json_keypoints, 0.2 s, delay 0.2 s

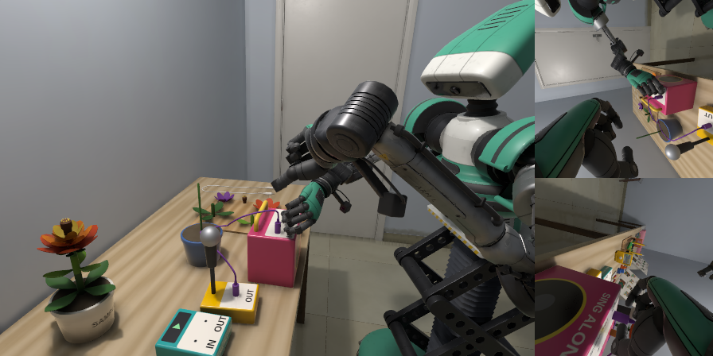R 554 102 156, 87 7 -49, -8 100 0, 16, tips 16 25 106, 17 70 107, 7 43 70, -10 40 61, -21 39 55. L 559 296 346, 68 -41 -61, 51 86 0, 18, tips 17 -23 107, 17 -70 108, 6 -44 74, -10 -40 66, -22 -39 59. Base. Camera 583 790 527, 1 -94 -33, -100 -1 1
{"right": {"points": [450.0, 94.1, 215.1, 555.6, 84.1, 156.3, 552.9, 120.2, 156.4], "thumb": [15.9, 25.3, 105.5], "index": [16.9, 70.3, 107.4], "middle": [6.6, 42.7, 69.8], "ring": [-9.6, 39.7, 60.9], "little": [-21.1, 39.3, 55.3]}, "left": {"points": [477.4, 344.7, 419.1, 569.2, 312.6, 346.2, 549.7, 279.6, 346.2], "thumb": [17.2, -23.5, 106.7], "index": [16.9, -70.0, 107.7], "middle": [6.4, -43.9, 73.8], "ring": [-9.9, -40.2, 66.1], "little": [-21.6, -38.9, 59.1]}, "base": [0.0, 0.0, 0.000]}

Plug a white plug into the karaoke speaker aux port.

{"right": {"points": [399.6, 60.3, 249.7, 504.5, 51.0, 189.2, 500.9, 88.9, 189.1], "thumb": [16.8, 24.0, 106.4], "index": [16.8, 70.1, 107.3], "middle": [6.6, 43.7, 73.8], "ring": [-9.8, 40.7, 64.9], "little": [-21.1, 39.5, 57.9]}, "left": {"points": [477.4, 344.7, 418.8, 569.2, 312.7, 345.9, 549.6, 279.6, 345.9], "thumb": [17.1, -23.5, 106.7], "index": [16.8, -70.0, 107.7], "middle": [6.4, -43.7, 73.3], "ring": [-9.9, -40.4, 65.5], "little": [-21.6, -39.5, 59.2]}, "base": [0.0, 0.1, 0.000]}
